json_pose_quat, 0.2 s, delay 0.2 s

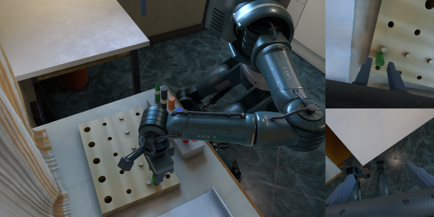R 372 -187 222, 0 0 -100, 0 -100 0, 110. L 361 492 80, 0 0 -100, 36 -93 0, 33. Base. Camera 375 849 727, -6 -67 -74, -100 7 1
{"right": {"position": [0.372, -0.187, 0.222], "rotation": [0.000, -1.000, 0.000, 0.000], "gripper": 0.110}, "left": {"position": [0.361, 0.492, 0.080], "rotation": [0.001, 0.983, 0.185, -0.001], "gripper": 0.033}, "base": [0.000, 0.000, 0.000]}

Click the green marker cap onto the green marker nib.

{"left": {"position": [0.360, 0.492, 0.053]}}
